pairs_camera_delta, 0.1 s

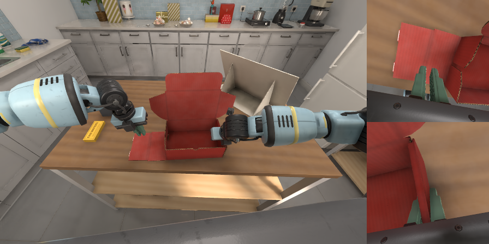R 164 72 633, -3 26 96, 100 -3 4, 9. L -173 43 553, 15 59 80, 98 -17 -7, 9. Base. Head -7 46. Camera 533, 0 -69 -72

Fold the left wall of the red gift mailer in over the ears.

R: position x=+3 y=+2 z=+4 rotation rx=+1.1 ry=-2.8 rz=+2.7 grip=-8 | L: position x=-49 y=+7 z=+9 rotation rx=-4.6 ry=+1.7 rz=-5.5 grip=+1 | base forward=+0 left=+0 turn_left=+0.0
